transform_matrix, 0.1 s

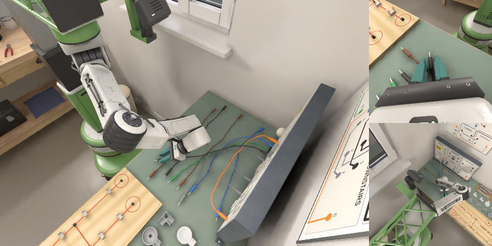R 658 -18 884, -52 -56 -64, -73 68 0, 23. Base. Camera 994 -226 1691, -39 43 -81, 76 65 -2
matrix: -0.434 -0.734 -0.523 0.658 -0.473 0.679 -0.562 -0.018 0.767 0.003 -0.642 0.884; gripper: 0.023
base: 0.000 0.000 0.000

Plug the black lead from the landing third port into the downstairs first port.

matrix: -0.434 -0.734 -0.522 0.657 -0.472 0.679 -0.562 -0.020 0.767 0.003 -0.642 0.877
